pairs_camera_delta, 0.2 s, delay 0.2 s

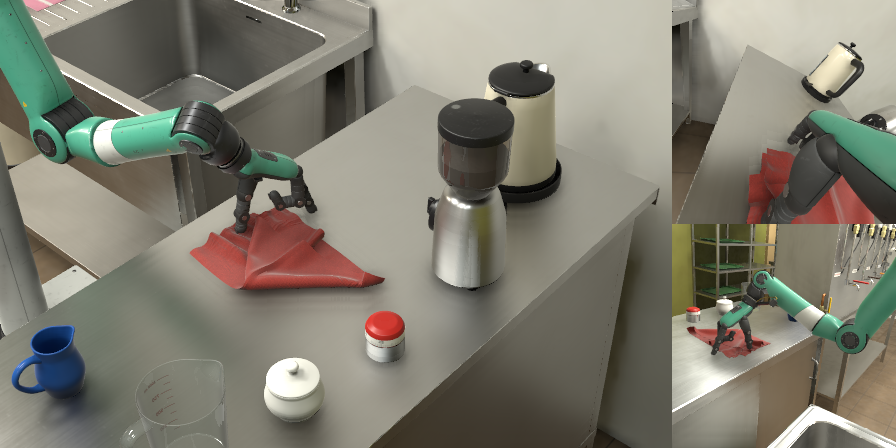R -110 -17 1835, 3 79 61, 92 -26 28, 80, tips 21 -10 153, 21 128 153, 9 54 93. Camera 2027, -4 -79 -61

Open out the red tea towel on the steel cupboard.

position x=-15 y=-2 z=+6 rotation rx=+0.3 ry=+3.1 rz=+2.0 grip=-2 thumb thumb_x=+0 thumb_y=+1 thumb_z=+0 index index_x=+0 index_y=-5 index_z=+1 middle middle_x=+0 middle_y=+0 middle_z=-1
